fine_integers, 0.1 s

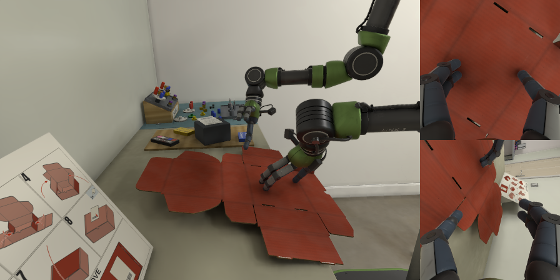R 543 -166 115, 31 89 -33, 11 32 94, 100, tips 0 -59 146, 12 58 147, -12 58 147. L 459 7 27, 41 -36 -84, -84 -49 -21, 101, tips 0 59 145, 12 -58 147, -12 -59 146. Base. Camera 622 648 399, 4 -93 -35, -100 -2 -6
54253,-16629,11463,4046,23890,16871,9957,0,-5899,14584,1152,5765,14668,-1151,5769,14693,45915,678,2691,24931,-15304,8604,10077,0,5949,14548,1151,-5810,14666,-1151,-5867,14580,0,0,0

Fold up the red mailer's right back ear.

59068,-18653,8867,4874,23438,16440,9997,0,-5869,14574,1152,5801,14663,-1151,5723,14690,45969,712,2166,25058,-15401,8722,9785,0,5649,14648,1152,-5851,14667,-1152,-5767,14680,-2,-18,1
